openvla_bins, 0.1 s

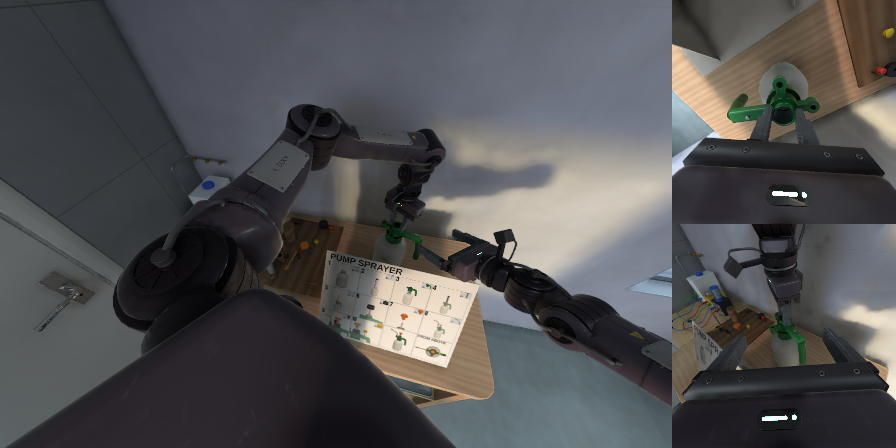R 276 47 593, -41 -37 83, 90 -33 29, 110. L 206 1 751, -1 67 74, -66 -56 50, 32. Base. Head 48 48. Camera 808, 0 -67 -75

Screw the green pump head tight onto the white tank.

128 128 128 128 128 128 255 128 129 128 128 156 160 60 128 128 128 128 128
